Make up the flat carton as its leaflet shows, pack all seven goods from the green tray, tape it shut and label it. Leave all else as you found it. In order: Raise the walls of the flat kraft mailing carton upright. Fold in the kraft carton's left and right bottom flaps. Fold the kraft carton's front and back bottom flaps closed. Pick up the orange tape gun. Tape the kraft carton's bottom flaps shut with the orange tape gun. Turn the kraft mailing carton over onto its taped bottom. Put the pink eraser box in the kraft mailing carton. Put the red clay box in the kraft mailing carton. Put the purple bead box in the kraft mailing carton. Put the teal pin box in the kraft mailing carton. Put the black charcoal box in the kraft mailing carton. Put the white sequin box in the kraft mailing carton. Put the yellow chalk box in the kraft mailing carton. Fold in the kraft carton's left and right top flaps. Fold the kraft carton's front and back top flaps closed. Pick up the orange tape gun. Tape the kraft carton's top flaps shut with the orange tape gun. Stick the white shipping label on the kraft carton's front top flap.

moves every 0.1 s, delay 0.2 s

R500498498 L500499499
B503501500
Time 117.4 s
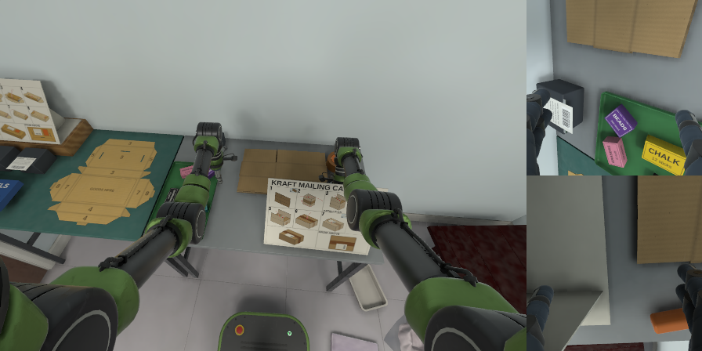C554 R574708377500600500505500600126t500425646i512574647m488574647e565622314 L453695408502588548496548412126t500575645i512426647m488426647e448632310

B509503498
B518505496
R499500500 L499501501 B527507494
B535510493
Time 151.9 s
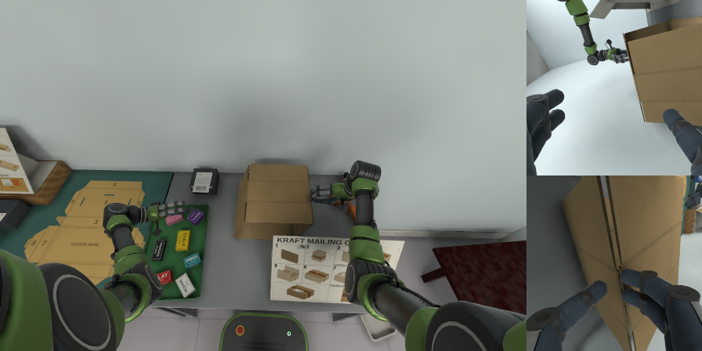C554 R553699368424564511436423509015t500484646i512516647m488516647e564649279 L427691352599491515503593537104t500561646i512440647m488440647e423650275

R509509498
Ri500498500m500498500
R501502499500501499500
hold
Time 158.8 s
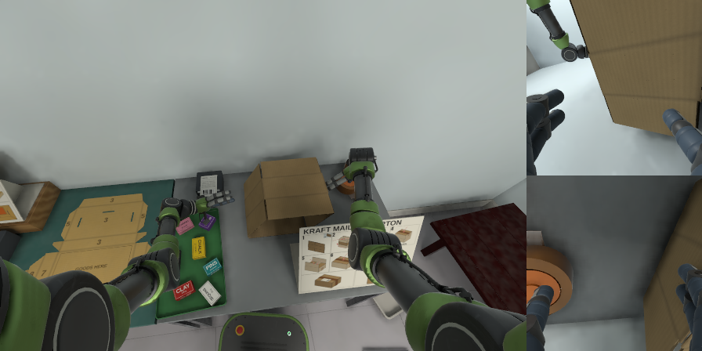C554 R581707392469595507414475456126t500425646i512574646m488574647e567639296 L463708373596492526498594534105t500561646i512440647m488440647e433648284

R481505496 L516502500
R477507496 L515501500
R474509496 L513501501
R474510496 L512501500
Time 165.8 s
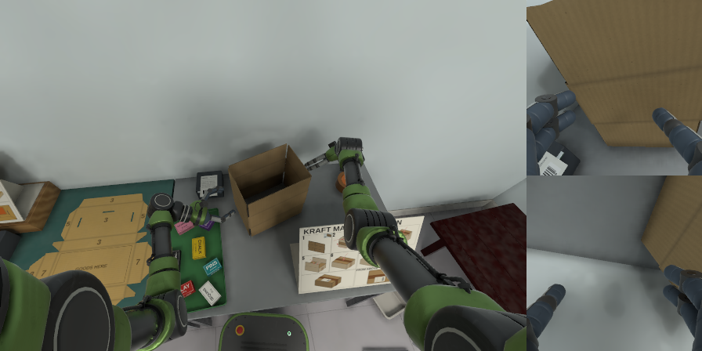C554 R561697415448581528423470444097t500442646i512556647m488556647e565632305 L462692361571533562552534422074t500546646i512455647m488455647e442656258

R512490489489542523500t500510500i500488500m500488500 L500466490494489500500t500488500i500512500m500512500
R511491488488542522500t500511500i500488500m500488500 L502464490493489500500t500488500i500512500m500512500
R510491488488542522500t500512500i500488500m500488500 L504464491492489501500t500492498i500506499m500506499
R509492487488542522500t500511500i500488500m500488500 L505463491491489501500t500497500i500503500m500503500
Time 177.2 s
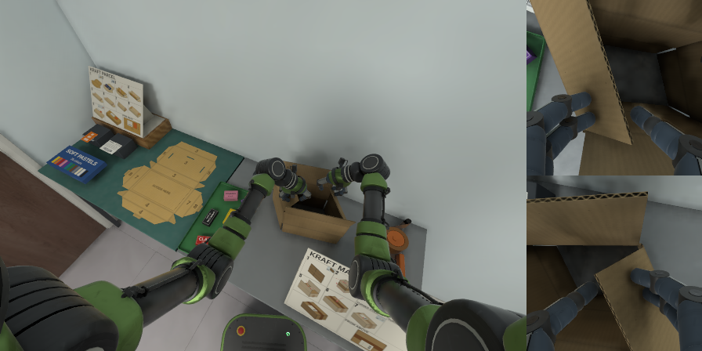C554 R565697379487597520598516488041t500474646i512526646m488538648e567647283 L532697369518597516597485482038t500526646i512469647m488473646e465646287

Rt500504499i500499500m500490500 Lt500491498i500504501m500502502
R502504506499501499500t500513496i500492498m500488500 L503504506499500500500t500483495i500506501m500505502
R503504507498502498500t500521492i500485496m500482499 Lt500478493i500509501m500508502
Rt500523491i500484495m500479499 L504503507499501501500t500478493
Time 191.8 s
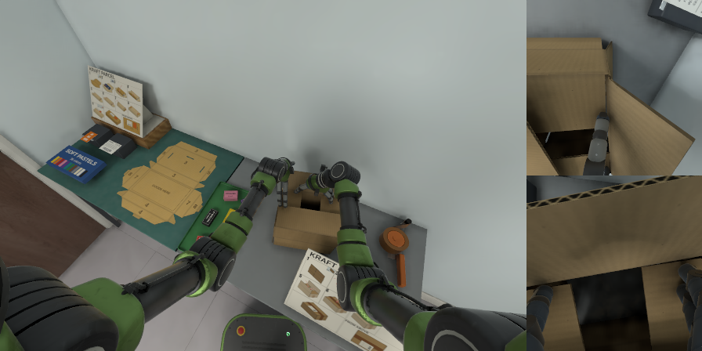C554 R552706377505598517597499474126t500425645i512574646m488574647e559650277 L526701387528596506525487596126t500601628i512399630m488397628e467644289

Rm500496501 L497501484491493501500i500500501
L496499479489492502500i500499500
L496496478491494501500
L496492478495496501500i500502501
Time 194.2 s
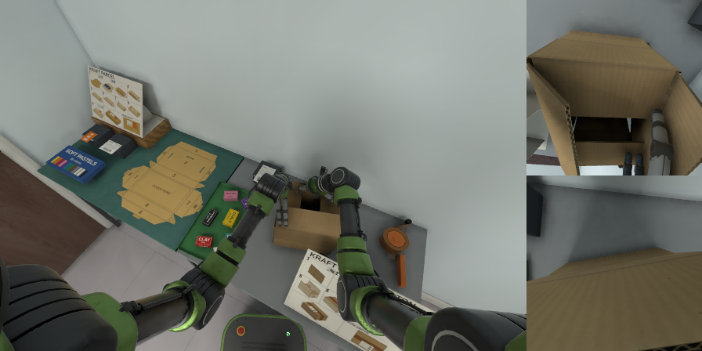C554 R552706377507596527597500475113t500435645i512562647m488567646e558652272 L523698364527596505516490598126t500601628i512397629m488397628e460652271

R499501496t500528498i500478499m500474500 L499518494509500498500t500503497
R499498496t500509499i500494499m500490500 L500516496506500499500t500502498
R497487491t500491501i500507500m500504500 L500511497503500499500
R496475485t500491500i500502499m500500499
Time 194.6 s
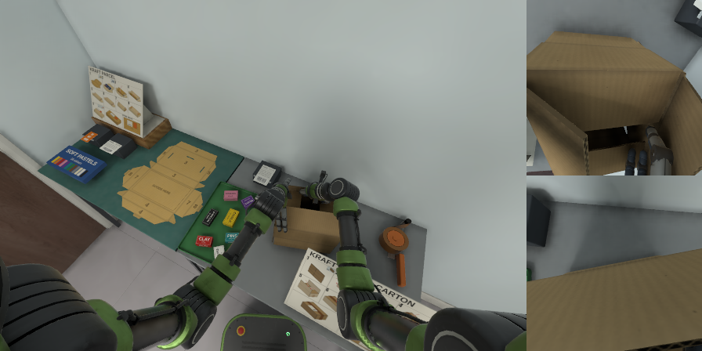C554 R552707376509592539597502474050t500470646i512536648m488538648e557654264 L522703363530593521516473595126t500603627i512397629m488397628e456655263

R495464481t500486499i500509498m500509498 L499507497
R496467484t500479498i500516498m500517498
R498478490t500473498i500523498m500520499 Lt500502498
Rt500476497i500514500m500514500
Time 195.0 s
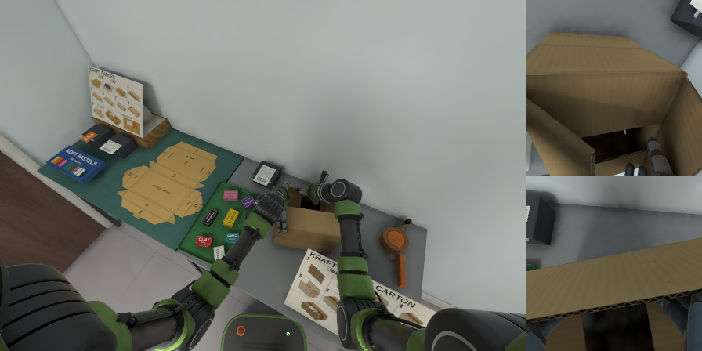C554 R551699371509591540597502474068t500457646i512543647m488542647e557655259 L523704363530592523515471594126t500602627i512397629m488397628e455655261

Rt500483497m500506500
Ri500500501
Rt500496499i500499500 Lt500502498
Rt500500501i500499500 L499500499500500500500
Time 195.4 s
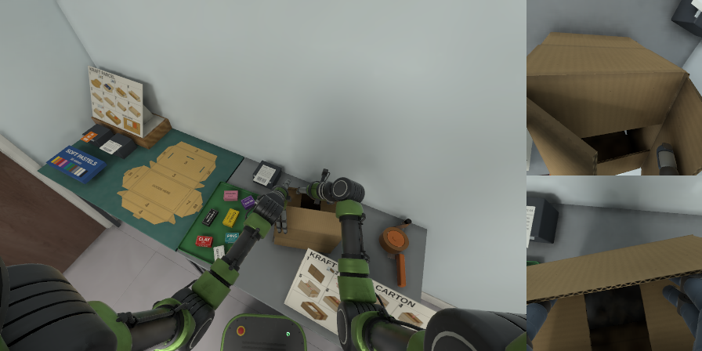C554 R551696370509592539597502474112t500430643i512560647m488559646e557655258 L522704363530592523515471595126t500603627i512397629m488397628e455655261

R499500499t500503501
Rt500505501 L500500499t500502498
Rt500506501
Rt500506501
R500491496t500506501 L500501498
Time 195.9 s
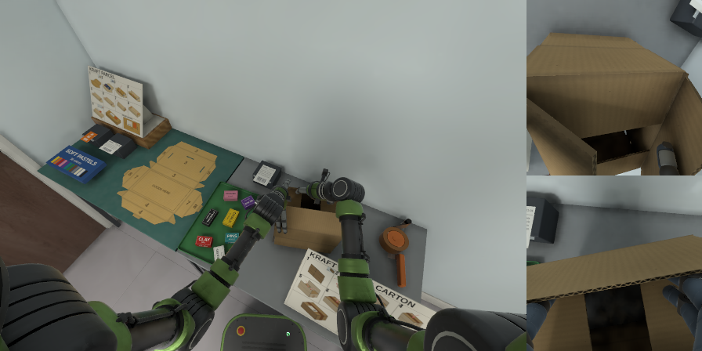C554 R551696370509591539597502474109t500433644i512559647m488559646e557655257 L522704363530592524516471594126t500603627i512397629m488397628e455655261

R499475491t500505501 L500504497498500500500
R499464489499504501500t500504501 L499507498496500500500
R500466489495514504500t500503501 L499510499492500501500t500502498
R502475491490525508500 L499513500489500502500
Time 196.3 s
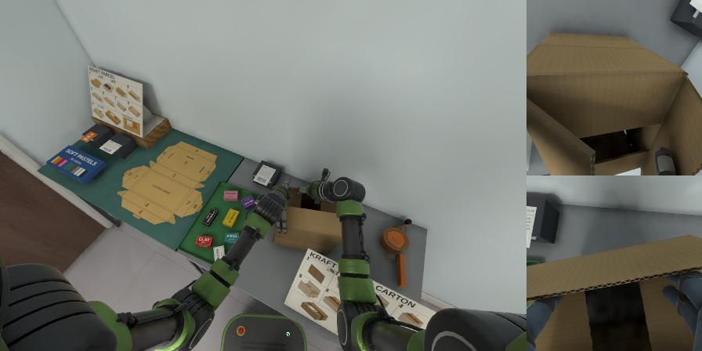C554 R551694369509592539597502474103t500439645i512559647m488559646e557655257 L523704363530592523515471594126t500603627i512397629m488397628e455655261

R504484491487533511500 L499516501487500503500
R504490489485537512500t500499500 L500515503486500502500
R504492487484539512500 L499514503486500502500
R504492486484539512500 L499513502486500502500
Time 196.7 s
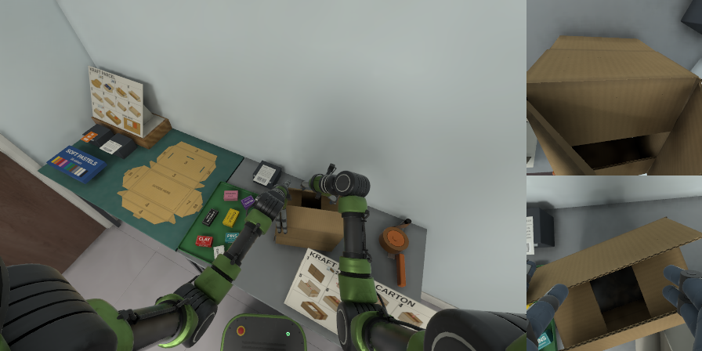C554 R552684365510596527586505450100t500442646i512559647m488559646e557655259 L522707363529595514516481597126t500603627i512397629m488397628e458654267

R505492486484540512500 L498512501486500502500
R504493487487534510500 L497510501488500502500
R502495492491523507500
hold
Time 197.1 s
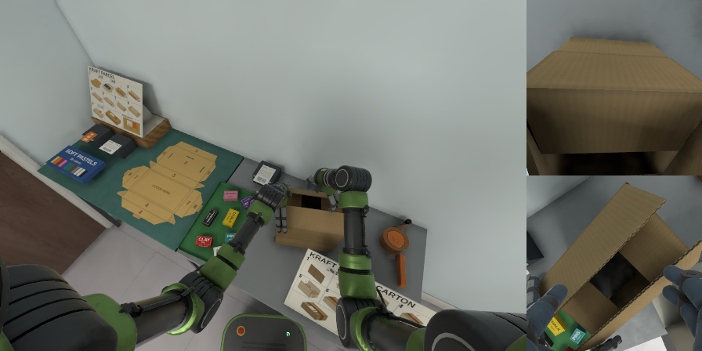C554 R553682361505600508561503421101t500441646i512559647m488559646e557655260 L522710364527596502516493598126t500603627i512397629m488397628e460652271

hold
L499503498m500501500
hold
R500501499 L499503498
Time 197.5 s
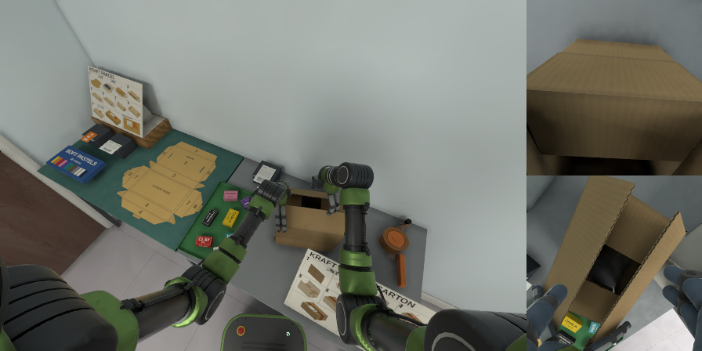C554 R553681359500600500544500410101t500441646i512559647m488559646e557655262 L522711364526597497516499599126t500603626i512397629m488397628e461651274

R502511502500499500500
R504524506500498500500 Lm500498498
R504535506 Lt500501499m500497498
R502540504 Lm500497497
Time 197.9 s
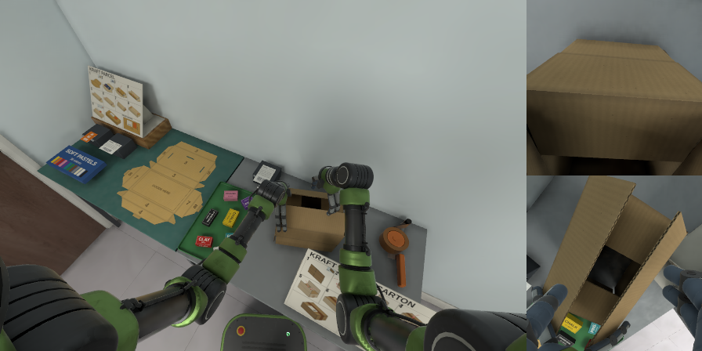C554 R554683359500600500544500410101t500441646i512559647m488559646e557655262 L522711364526597497516499599126t500603626i512397629m488400630e461651274

R501542501 Lm500497497
R500543499 Lm500498499
R500541499 Lm500498498
R499540497t500501500i500498501 Lm500499499
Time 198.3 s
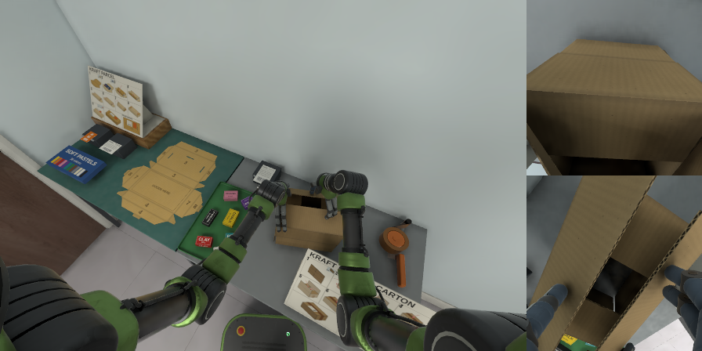C554 R555695361500600499545499411102t500440646i512560646m488559646e557655261 L522711364526597496516499599126t500604626i512397629m488400630e461651274

R499532496
Rt500504501i500497501 Li500502501
Rt500504501
R500511497t500504501
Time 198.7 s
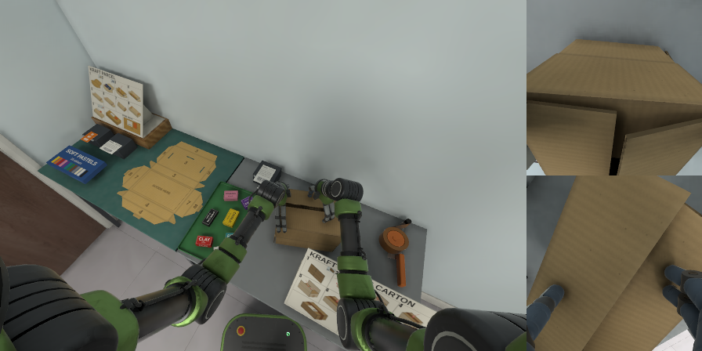C554 R555704362500600502545502411105t500438645i512560646m488559646e557655260 L522712364526597496516500599126t500604626i512396628m488399629e461651275

Ri500497501
Rt500505502m500500501
R500511496 Lt500499500
Lt500499500
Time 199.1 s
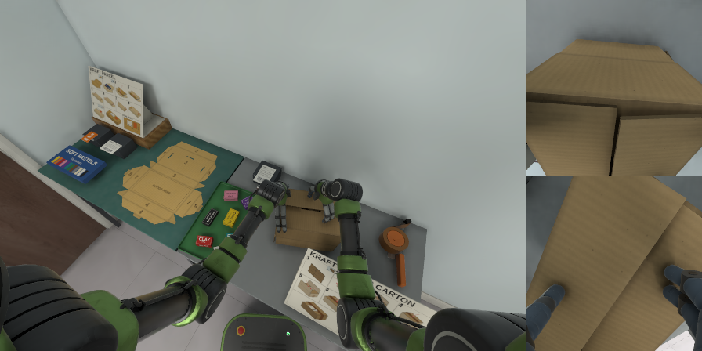C554 R555705363500600501545501411104t500438645i512560646m488559646e557655261 L522712364526597496516500599126t500604626i512398629m488399629e462651275

R500506496i500496501m500499501 L500494500t500501500
R500495496t500505501 L500483499
R500482496 L500468499
R500468496t500506501 L500457500t500499500i500499499
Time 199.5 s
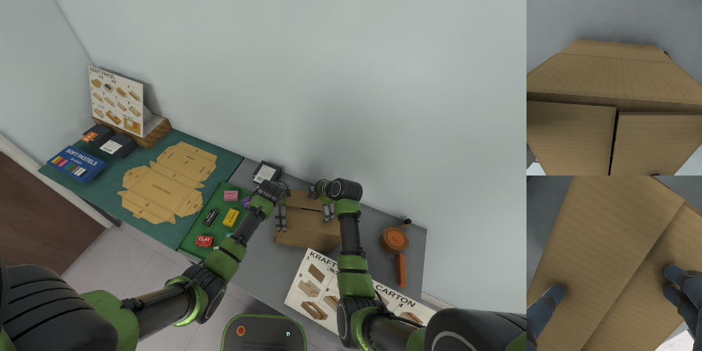C554 R555705362500600500545501411104t500438645i512560647m488559647e557655261 L522711364526597496516500599126t500603627i512398629m488399629e462651275

R500459496i500496501 L500450499
R500453497t500505501i500495501 L500447498
R499458498m500500499 L500453498
R499471499t500499500i500497500 L499469498
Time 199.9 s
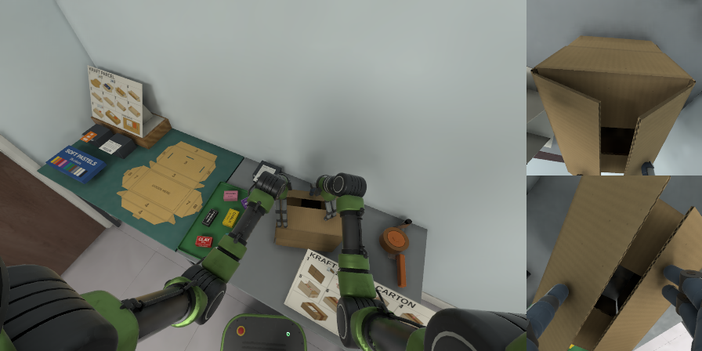C554 R555695361500600500545500411099t500443646i512559647m488559647e557655260 L522698364526597496516500599126t500602627i512399630m488399629e461651274

Rt500496499i500501499 L499485499
Ri500503499m500501500
hold
hold
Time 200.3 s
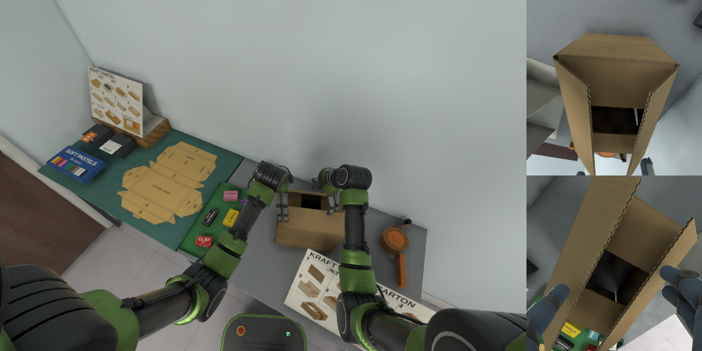C554 R555686361500600500545500411098t500442646i512556647m488558646e557654262 L522688364526597496516500599126t500601628i512399630m488399629e462651275

hold
Ri500501500
R500500498
hold
R501500498
R500499498
hold
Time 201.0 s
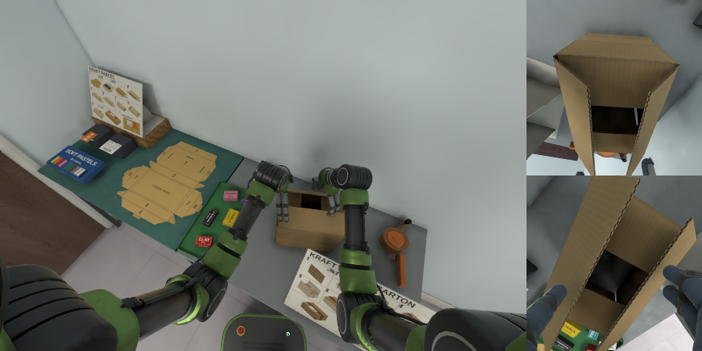C554 R555686361500600500545500411102t500440646i512559647m488559647e557654262 L522688364526597496516500599126t500601628i512399630m488399629e462651275

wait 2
R508496496501492495500t500507500i500492500m500492500 L499498499t500492506i500509505m500509505
R518493493502484491500t500512500i500488500m500488500 L500497499t500487509i500513508m500513508
R526490490503478487500t500512500i500488500m500488500 L500496499i500513508m500513508
R531489489504474485500t500512500i500488500m500488500 L500496499499500500500t500490506i500512508m500512508
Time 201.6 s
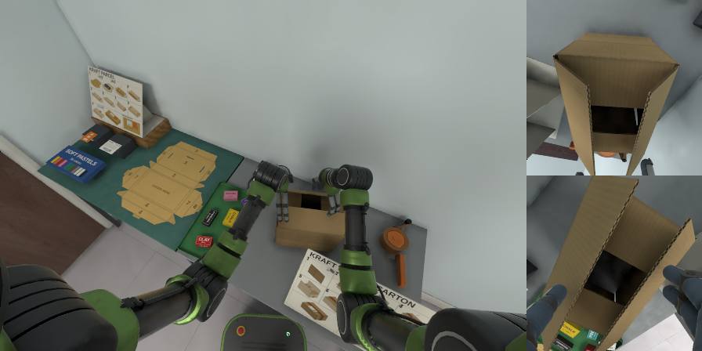C554 R555686360501600500546499411099t500441646i512558647m488558647e557654262 L522688364526597496516500599126t500600629i512401631m488401630e462651275

R534489487504471483500t500512500i500488500m500488500 L499495499t500488508i500512508m500512508
R537489486503469482500t500512500i500488500m500488500 L499495499t500489507i500511507m500511507
R539490485503466481500t500504500i500497500m500497500 L499495499t500490506i500511506m500511506
R541492484502464480500t500514498i500490499m500489499 L499495499t500489504i500511504m500511504
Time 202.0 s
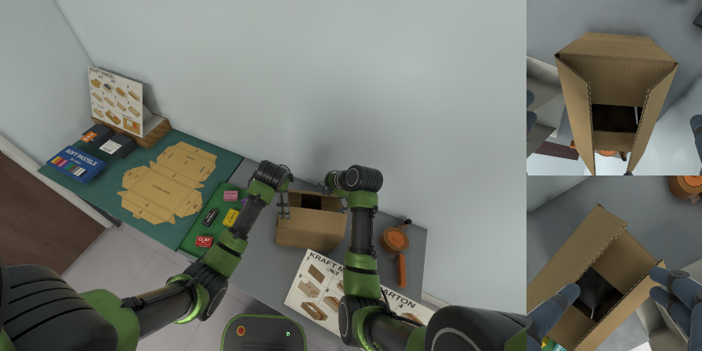C554 R565683357516599506568494427069t500456646i512543647m488543647e558655260 L522687364526597495516501599126t500585639i512416640m488416640e462651276

R543494484502462479500t500502500i500498500m500498500 L499494499t500489502i500510502m500510502
R544498483501461479500t500512498i500490499m500490499 L500494499t500488501i500512501m500511501
R543503482499459479500t500497501i500501501m500501501 L500494499t500488500i500512500m500513500
R542508482498458479500i500501500m500501500 L500494499499499501500t500491500i500508500m500508500
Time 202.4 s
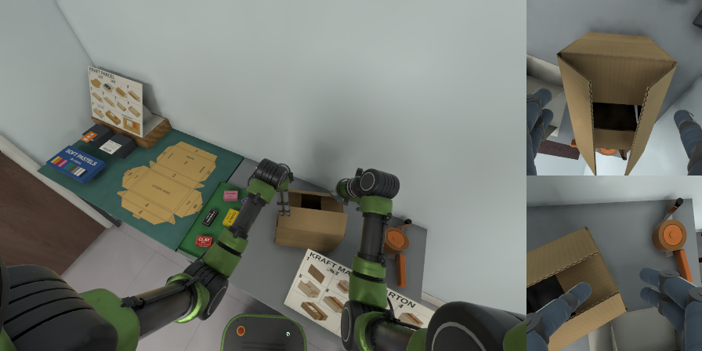C554 R581680353533592521589476462049t500468645i512533646m488534646e559656255 L522686364526596495516501599122t500570646i512431647m488431646e462650276

R541513482497458479500t500494501 L499494499t500492501i500506501m500506501
R539518482496457479500 L499493499t500498500i500502500m500503500
R537523482494457479500 L499493499500500500500t500494501i500505501m500506501
R535527481492457479500 L499493499t500483501i500513501m500514501
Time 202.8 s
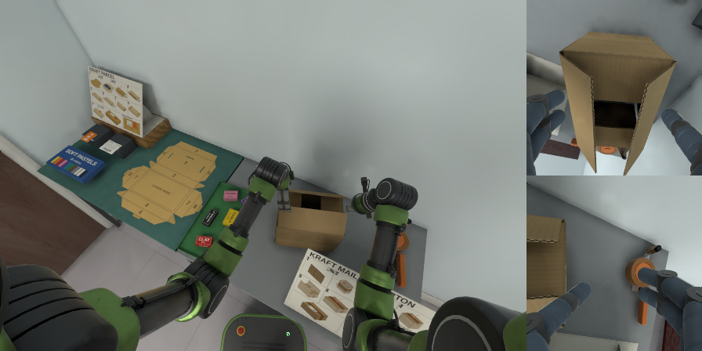C554 R593682348540585535590457499050t500466646i512533646m488533646e559656252 L522684364525597494515502599101t500559646i512441647m488441647e463650277

R534529481490457480500 L499495499t500499500i500501500m500501500
R533530481488457481500 Lt500491499i500508500m500508500
R532530481487457482500 Lt500509498i500495499m500494499
R532531481486457483500 L499501499
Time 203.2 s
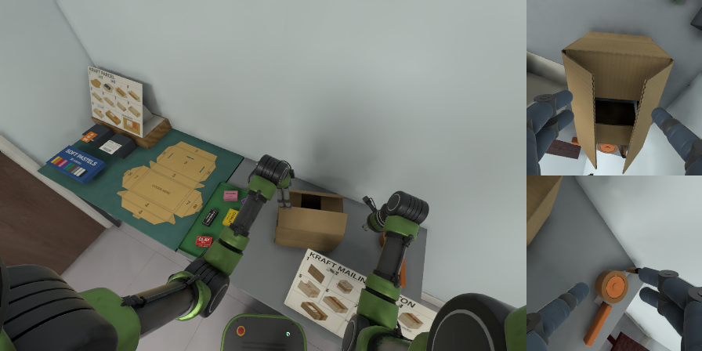C554 R607691343538578549564439546052t500465646i512534646m488534646e559656248 L522682364525597494515502599084t500550647i512448648m488449648e463650277

R531531481485457484500 L499503499
R530530482483457485500 L499505499
R529529482483457486500 L499505499501500500500
R529528482482457487500 L499505499
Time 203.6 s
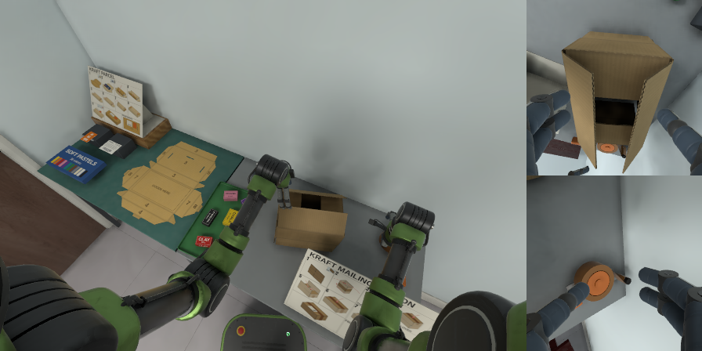C554 R618702337528580554523440577052t500465646i512534646m488534646e560656248 L522682364525597494515502599094t500556645i512445647m488445647e463650277

R529528482482458489500 L499505499
R528527482482459489500 L499505499
R527526483482460490500 L499505499
R525525483482461491500 L499504499
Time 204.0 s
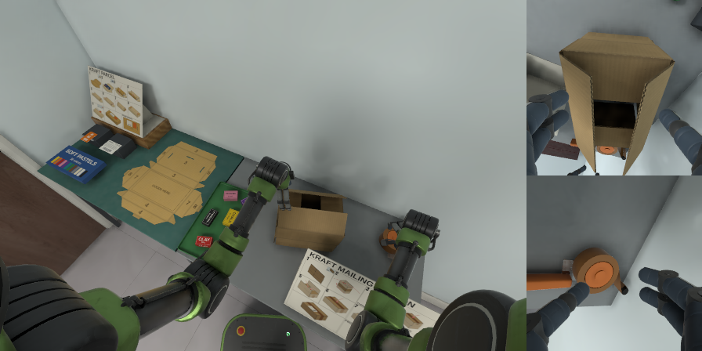C554 R627711332515586548475456586052t500465646i512534646m488534646e563656251 L522684364525597495515501599095t500557645i512445647m488444647e463650277

R524523484482462492500 L499504498
R523521485483464493500 L499504498
R521520485483467494500
R520518487484469494500 L499503499501500499500
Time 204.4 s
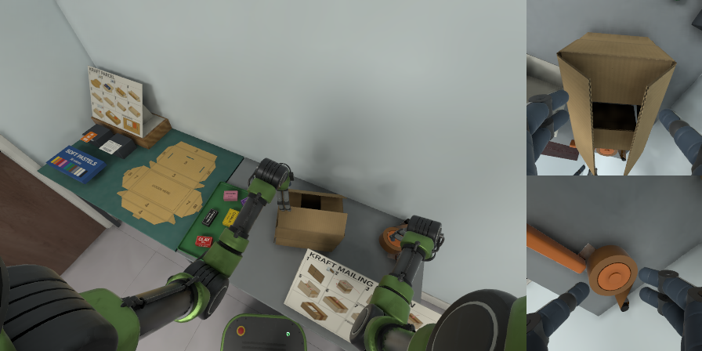C554 R635719327506593537440474576052t500465646i512534646m488534646e565655254 L522686364525597495515501599095t500557645i512445647m488444647e462650276

R517517488485472495500 L498503499
R516515489486474496500 L498503499
R515514490487476496500 L498503499
R513512491489478497500 L499503499
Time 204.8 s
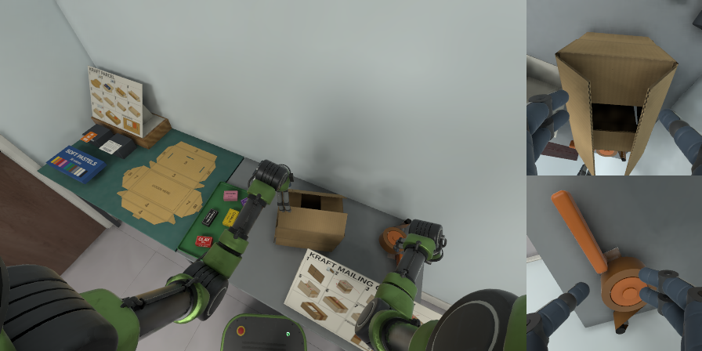C554 R641726323502598521416490553052t500465646i512534646m488534646e569655257 L522687364525597495515501599095t500557645i512445647m488444647e462651276

R508508493492485498500
hold
R501501498498497499500
hold
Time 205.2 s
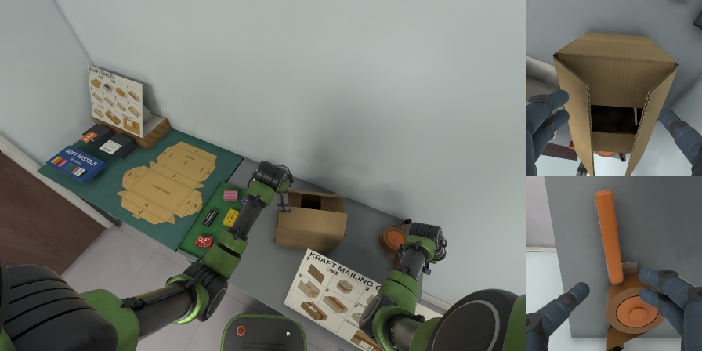C554 R646730320501600508405499531052t500465646i512534646m488534646e571654259 L522688364526597496515500599095t500557645i512445647m488444647e462651275

R499499499
hold
R498506500t500505500i500495500m500495500
R498519501
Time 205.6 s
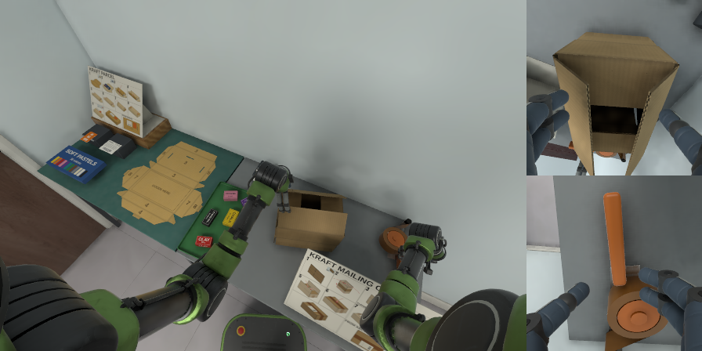C554 R646731319502600506404500529052t500465646i512534646m488534646e571654259 L522688364526597496515500599095t500557645i512445647m488444647e462651275

R497531503t500505500
R497538503501499500500t500505500i500495500m500495500
R498537503t500505500i500495500m500495500
R498533502t500505500
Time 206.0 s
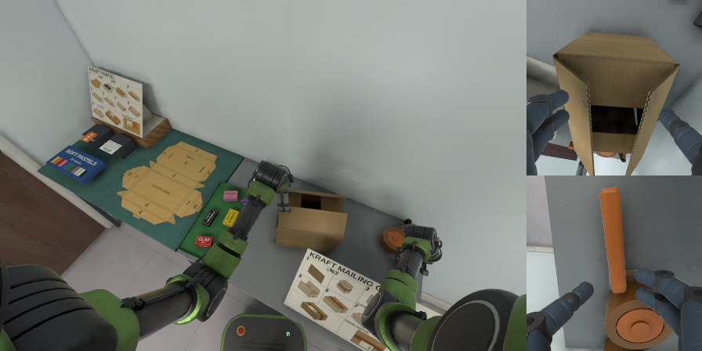C554 R646737320502600506404500529043t500470646i512530646m488530646e573653261 L522688364526597496515500599095t500557645i512445647m488444647e462651275

R499524501t500505500i500495500m500496500
Rt500505500i500496500m500496500
R499505499500500499500t500505500i500496500m500496500
Rt500505500i500496500m500496500
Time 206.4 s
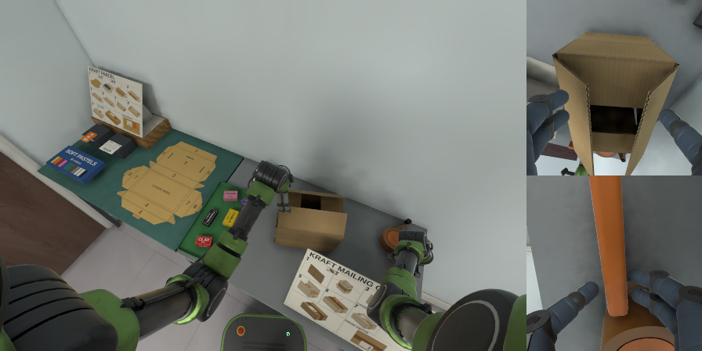C554 R646748321502600507404500528030t500476646i512523646m488524646e577651265 L522688364526597496515500599095t500557645i512445647m488444647e462651275

Rt500505500i500496500m500496500
Rt500505500i500496500m500496500
Rt500505500i500495500m500496500
Rt500501500i500500501m500496500
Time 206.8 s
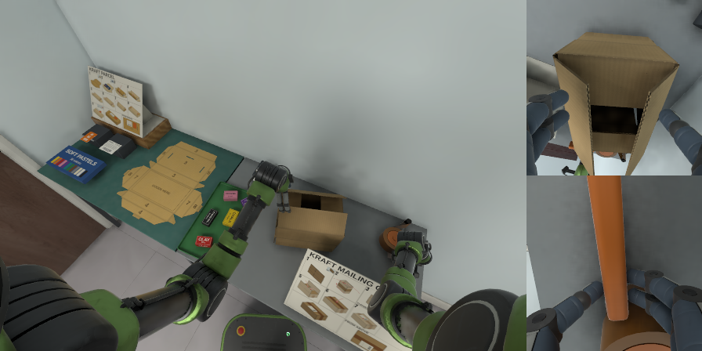C554 R646748321502600507404500528020t500482646i512520646m488520646e577651266 L522688364526597496515500599095t500557645i512445647m488444647e462651275

Rt500506498i500496499m500496499
Rt500517492i500487495m500488495
Rt500527486i500479491m500481492
Rt500528484i500478490m500479491
Rt500527485i500477490m500478491
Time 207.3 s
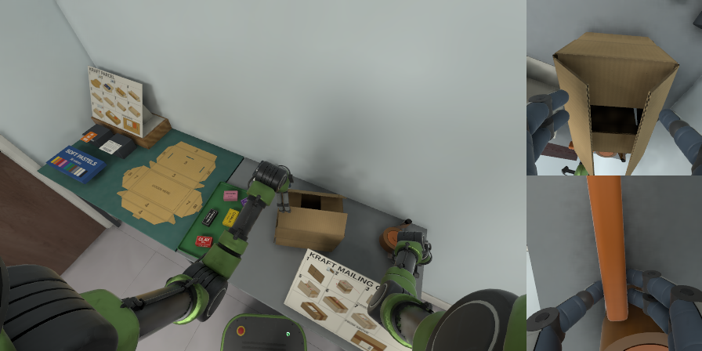C554 R646749321502600507404500528017t500484645i512518646m488518646e577651266 L522688364526597496515500599095t500557645i512445647m488444647e462651275

hold
R498497500501502503500t500526486
R496496500503505508500
R494494500506508513500
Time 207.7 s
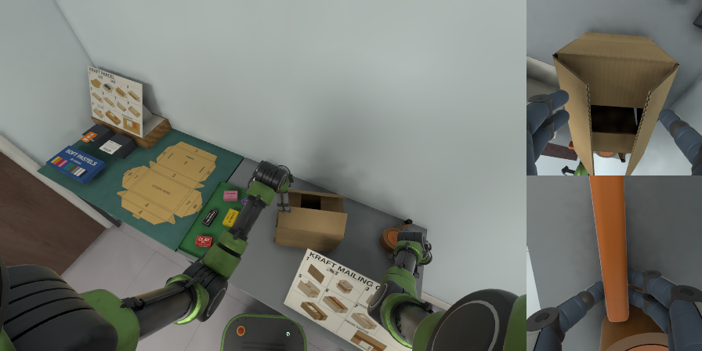C554 R646748321502600507404499529015t500485644i512518646m488518646e577651266 L522688364526597496515500599095t500557645i512445647m488444647e462651275

R493493500507510516500
R493491500508511518500
R493491501509512519500t500524487i500476489m500476489 L498499498
R494491501508510517500
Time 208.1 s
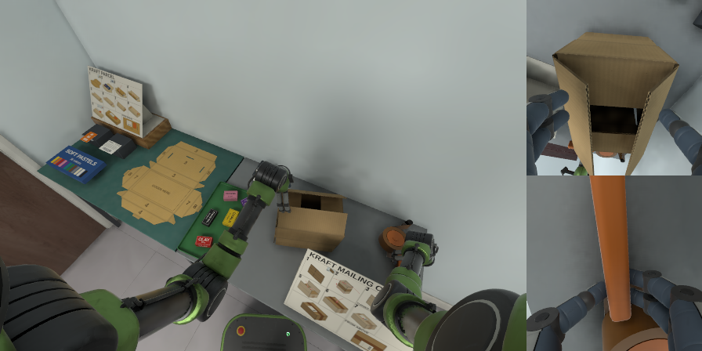C554 R643747321487598514409483537015t500486644i512519647m488519647e579650265 L522688364526597496515500599095t500557645i512445647m488444647e461651275

hold
hold
R498497499501501502500
R499497499t500523489
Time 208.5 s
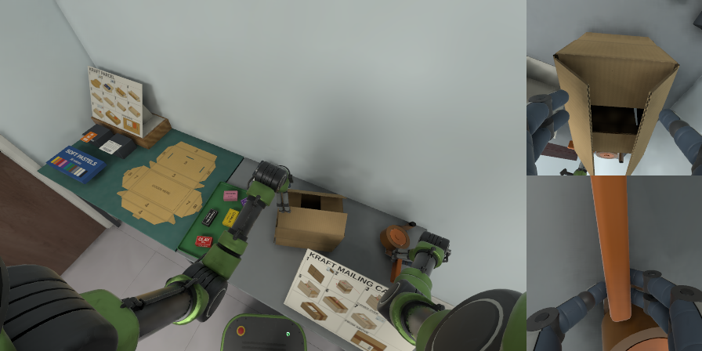C554 R642746322475594521416468543015t500486643i512519647m488519647e582650266 L521688364526597496515500599095t500557645i512445647m488444647e461651275

hold
R499498499502501502500
R497497499506506509500
R495495500511511517500
R494492502514516522500
